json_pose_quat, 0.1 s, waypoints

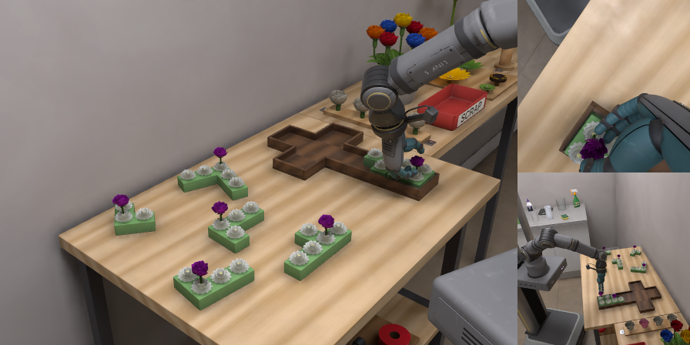R 509 -63 79, 20 -87 -46, -8 45 -89, 30, tips 12 18 105, 18 61 106, 3 61 105. Base. Camera -292 668 647, 78 -38 -49, -44 -90 -1
{"arm": {"position": [0.509, -0.063, 0.079], "rotation": [0.064, -0.084, 0.850, -0.517], "gripper": 0.030, "thumb": [0.012, 0.018, 0.105], "index": [0.018, 0.061, 0.106], "middle": [0.003, 0.061, 0.105]}, "base": [0.000, 0.000, 0.000]}

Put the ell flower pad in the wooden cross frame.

{"arm": {"position": [0.485, 0.030, 0.123], "rotation": [0.080, -0.118, 0.856, -0.496], "index": [0.018, 0.061, 0.105]}}
